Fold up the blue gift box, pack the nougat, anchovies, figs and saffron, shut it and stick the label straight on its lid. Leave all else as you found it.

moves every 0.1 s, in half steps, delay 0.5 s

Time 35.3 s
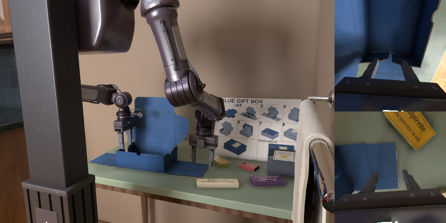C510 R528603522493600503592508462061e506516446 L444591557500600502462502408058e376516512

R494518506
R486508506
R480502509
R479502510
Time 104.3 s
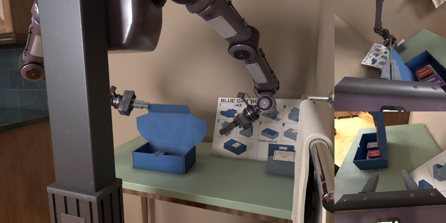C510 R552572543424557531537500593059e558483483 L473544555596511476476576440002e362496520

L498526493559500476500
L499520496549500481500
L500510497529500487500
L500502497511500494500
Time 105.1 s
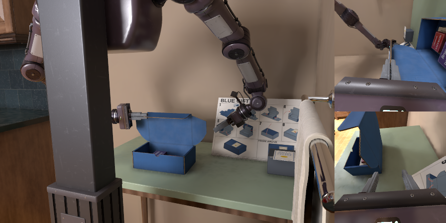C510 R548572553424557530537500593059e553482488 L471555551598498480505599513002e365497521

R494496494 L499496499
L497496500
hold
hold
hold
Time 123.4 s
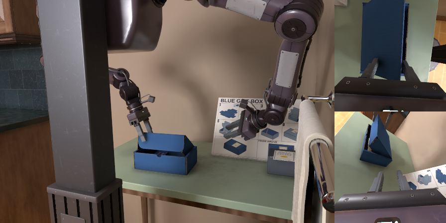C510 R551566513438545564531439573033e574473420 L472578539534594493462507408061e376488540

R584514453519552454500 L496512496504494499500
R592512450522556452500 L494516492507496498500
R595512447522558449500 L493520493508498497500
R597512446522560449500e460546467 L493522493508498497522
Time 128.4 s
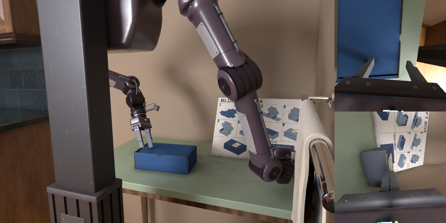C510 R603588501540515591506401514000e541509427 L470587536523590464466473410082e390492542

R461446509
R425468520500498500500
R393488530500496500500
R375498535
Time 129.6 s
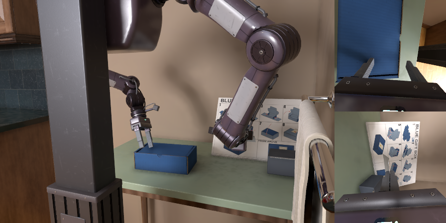C510 R564569512537526589509403524000e554491406 L470587536523590464466473410082e390492542

R372504535500496500500
R372504535500496500500
R376504533500496500500
R392504529
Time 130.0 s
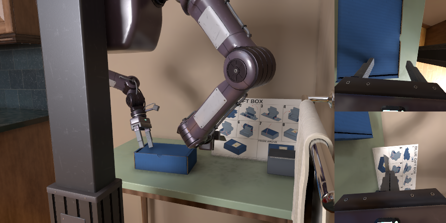C510 R536570520535526590509403524000e542502409 L470587536523590464466473410082e390492542

R414504523500498500500e445518536
R451502514e472508523
R486500503
hold
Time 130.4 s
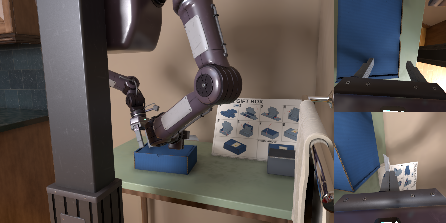C510 R507571528532526591509403524000e525511415 L470587536523590464466473410082e390492542

hold
hold
hold
R501500499
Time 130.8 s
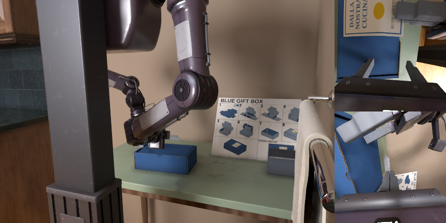C510 R492572532531526591508403525000e513515421 L470587536524590464466473410082e390492542

R503500497
R503500497
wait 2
R499514499
R497528500
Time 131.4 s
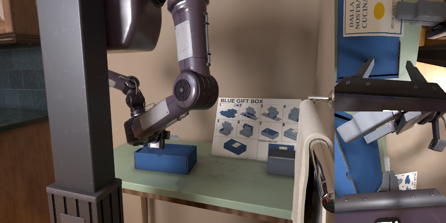C510 R492572532531526591508403525000e513515421 L470587536524590464466473410082e390492542

R497530500
R499528499
R498532493
R496538487
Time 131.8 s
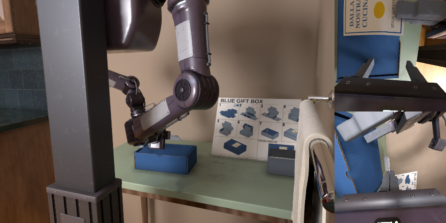C510 R493572532531526591508403525000e513515421 L470587536524590464466473410082e390492542

R494538486
R496530487
R498518490
hold
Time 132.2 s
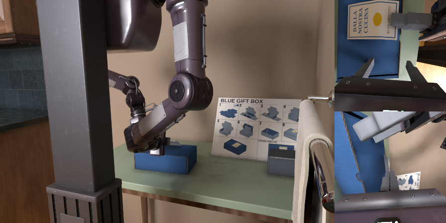C510 R492579532531526592508403524000e510516424 L470587536524590464466473410082e390492542

R500496497
R499490496500500500514
R499492496
hold
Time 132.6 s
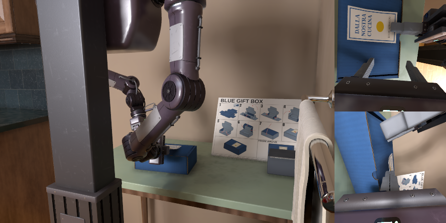C510 R491587529531526592508403524000e505517426 L470587536524590464466473410082e390492542

hold
L499504499
hold
R498500493
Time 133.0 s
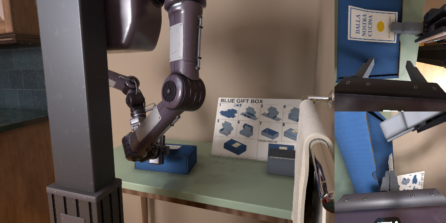C510 R491586529531526592508403524000e505517426 L470587536524590464466473410082e390492542

R494498480
R491494469
R488490461
R487488459
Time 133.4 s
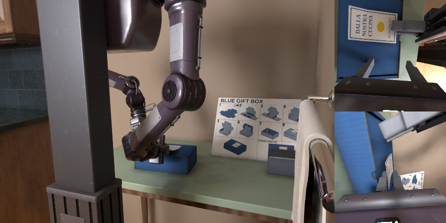C510 R491586529531526592508403524014e506517426 L470587536523590464466473410082e390492542

R492492473
hold
hold
hold
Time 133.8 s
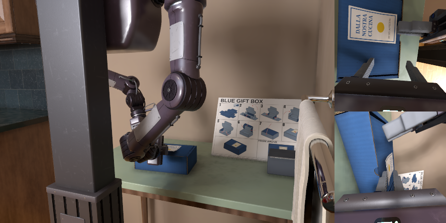C510 R490585525531526591508403525014e506516423 L470587536523590464466473410082e390492542

hold
R521488490500500500540 L501494496511496497478
R545476479500500500540 L507482496521494495465
R565468471500500500540 L527480507526496502500
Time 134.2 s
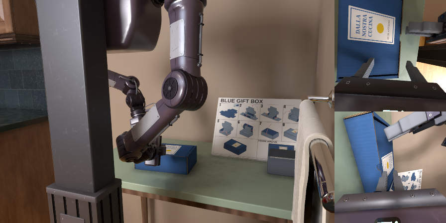C510 R488584520531526592508403525014e506515419 L470587536523590464466473410082e390492542

R577464466500500500540 L550488520530500512500
R589466469501500501535 L561492529530502518500
R593470473e579468473 L563496530530502521500
R590472476501500499500 L571504521523502525500
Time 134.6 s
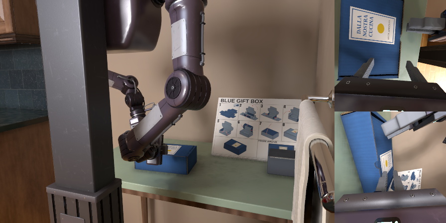C510 R490583520531526591508403525014e508515418 L470586536525591467467476409082e388492541

R586474477 L577510510515502528500
R576480479 L562512502509500520500
R558484483 L538518495
R528490491 L513526496
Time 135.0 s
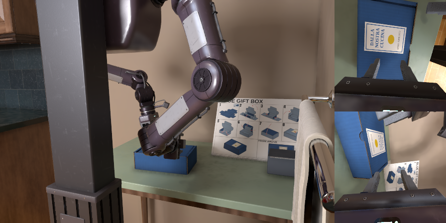C510 R509575513531526591509404525054e524509409 L481584541516598490469496405047e396492543

R503494497 L499528499
L494518500
hold
L499494499
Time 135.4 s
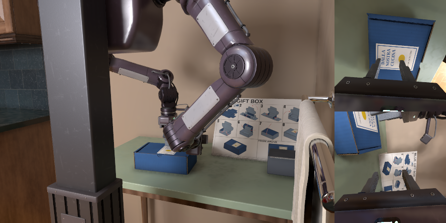C510 R526571509531526592508403525060e539501405 L495586543500600500468500405047e423492541

L497482494
L493482482
L487494468
L487512473
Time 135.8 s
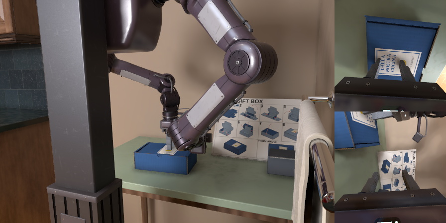C510 R529569507531526592508403524060e541499404 L497590543501600501468501405047e427493538

L493520490
L499516499
L500504500
L500492500
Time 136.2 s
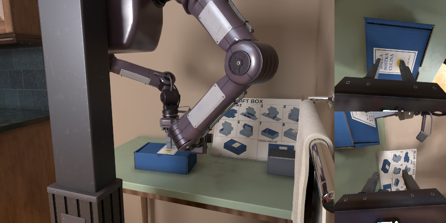C510 R530569508531526592508403524060e541499404 L496588540500600500468500405047e426493539

L500480497
L494482483
L485496469
L487512473
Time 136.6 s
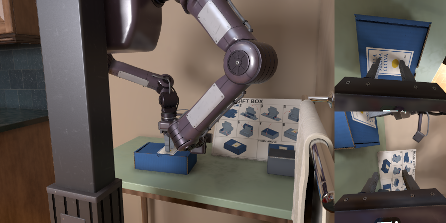C510 R529569507531526592508403524060e541499404 L495590538500600501468501405046e425494538

L493520490
L499516499
hold
hold
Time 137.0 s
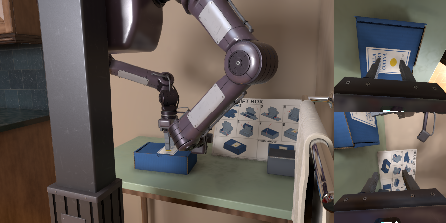C510 R530569508531526592508403524060e541499404 L495588536500600500468500405047e424494538

hold
hold
R499500501
hold
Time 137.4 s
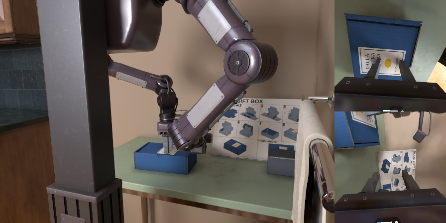C510 R529569507531526592508403524060e541499404 L493591533500600500468500405046e423496537

R497498500
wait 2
L499476501e500488511
L493446502499500501540
L472424506500500500540
L445420508499500499540e448464545
L425422514500500500540e440440559
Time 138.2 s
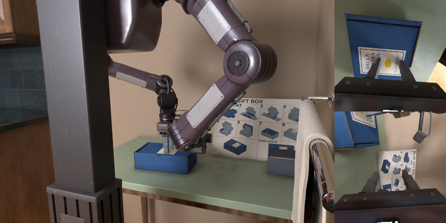C510 R529569508531526592508403524060e541499404 L493591533500600501468501405046e423496537

L417428517500500500538e439428558
L425440514499500501500e444428546
L441452510e458436535
L466472503e476462519
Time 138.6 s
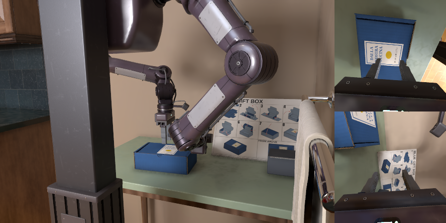C510 R530569508531526592508403524060e541499404 L490579534500600500468501405047e419493541

hold
hold
hold
hold
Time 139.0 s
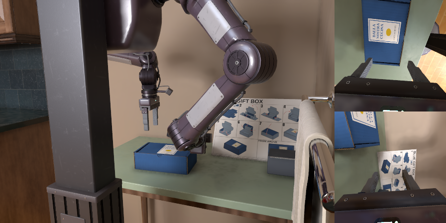C510 R529569508531526592508403524060e541499404 L474564538501600501468501405090e406479552

hold
hold
hold
hold
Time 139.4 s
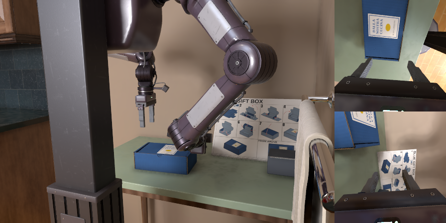C510 R529569508531526592508403524060e541499404 L471562538500600500468500405090e403474555

hold
hold
hold
hold
